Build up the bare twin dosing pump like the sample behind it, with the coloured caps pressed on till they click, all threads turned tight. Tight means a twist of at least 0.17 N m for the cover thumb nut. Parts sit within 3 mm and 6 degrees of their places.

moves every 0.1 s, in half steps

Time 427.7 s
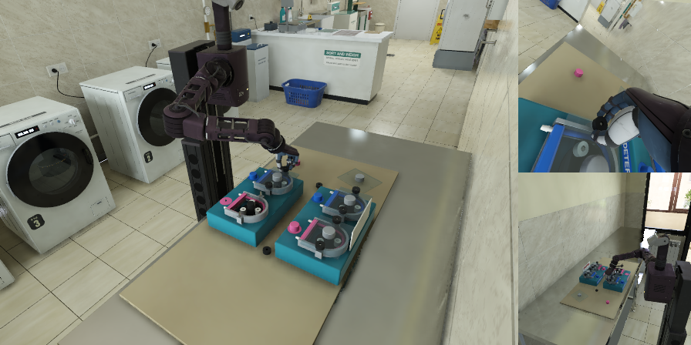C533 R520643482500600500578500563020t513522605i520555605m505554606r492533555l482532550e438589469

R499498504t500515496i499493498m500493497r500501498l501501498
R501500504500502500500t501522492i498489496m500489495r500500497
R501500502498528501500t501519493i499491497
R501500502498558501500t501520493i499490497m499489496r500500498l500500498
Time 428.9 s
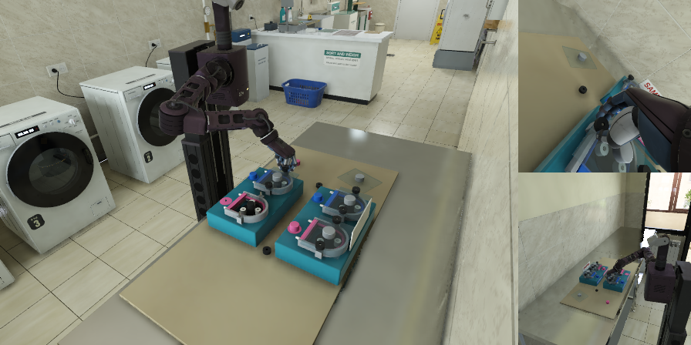C533 R520643482500600500592500460014t506525604i521550604m506554606r491534548l482534544e435587469

Rt514527488r500501499
R499498498500502500500
Rt515527488i496489496r500501499
hold
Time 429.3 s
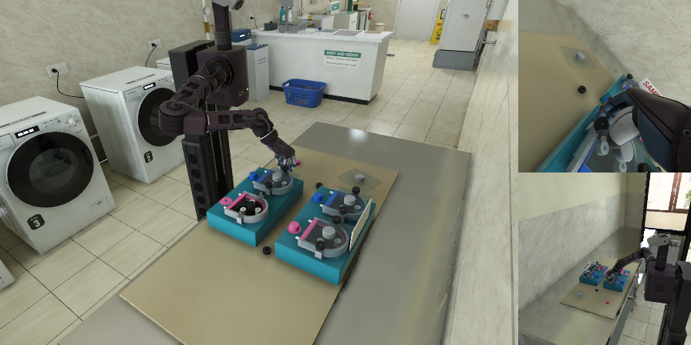C533 R520643482500600500591500460014t508526604i521551605m504554605r492535547l482535543e435587469

Rt509515495i498493497m501490496
Rt500502500i500499500m500499500
Rt499498500i501501500m500502500
Rt499497500i500504500m499504500
Rt502494500i500508500m500507500r500500501l500500501
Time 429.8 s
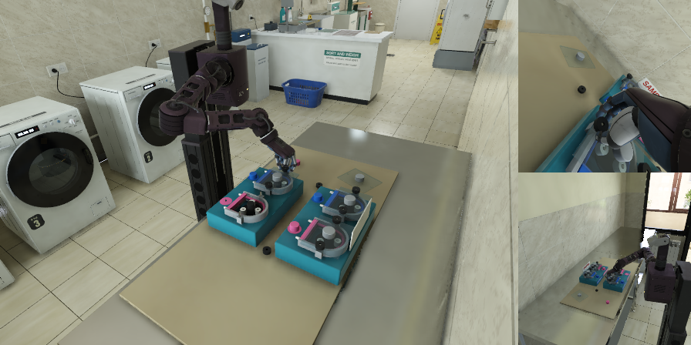C533 R520643482500600500591500459018t507523604i522552605m504556606r492535547l482535543e435587469

Rt504494500i499508500m501505499r500498503l500498502
Rt504496500i498506500m501502499r500499505l500499502
Rt504499500i498502500r500499503l501499504
Rr500500502
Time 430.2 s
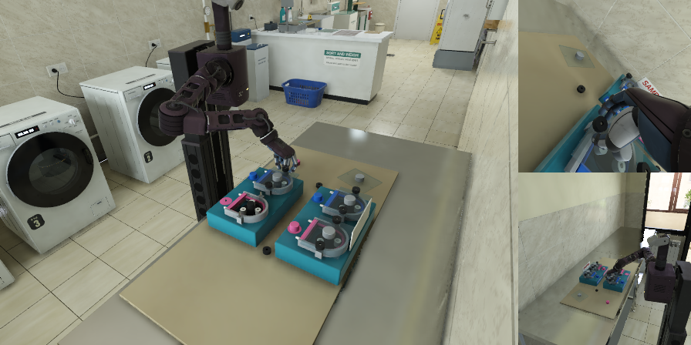C533 R520643481500600500591500459030t511518604i520561605m505561605r492534551l482534546e435587469

Rr500500502l500500503
R500486500t501499500i500501500m501501500
R496460493500494500500r500500502
R484450478501482502500r500500502l500500501
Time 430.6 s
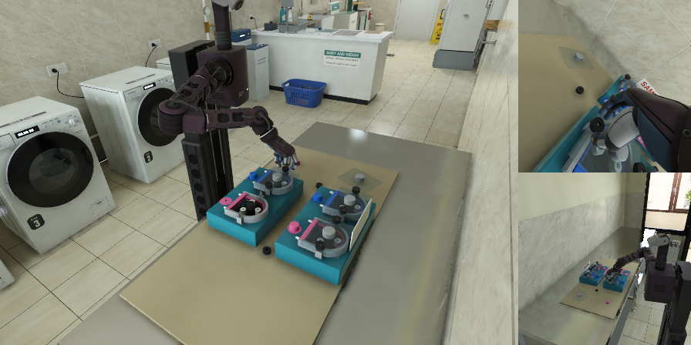C533 R520639481500600500592500460031t513518604i520561605m505561605r492534553l482534549e434585469

R466464449501462502500
R451484426501448502500r500500502
R447500417500444500500r500500501l501499501
R451512418499446498500
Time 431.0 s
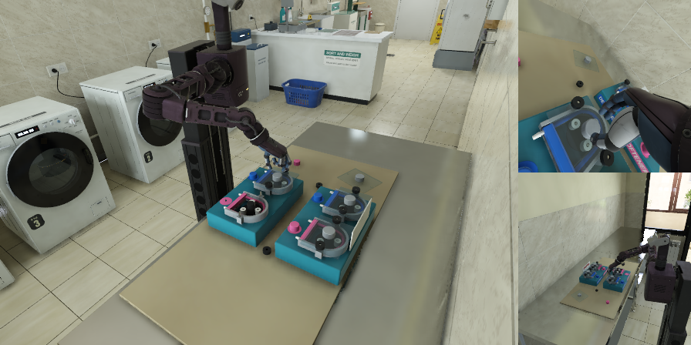C533 R512635470499600500599501486032t513517604i520562605m506561605r492534555l482534549e424574473

R464524435499454498500
R479532462499464498500
R490530484499478498500
R497524497500490500500
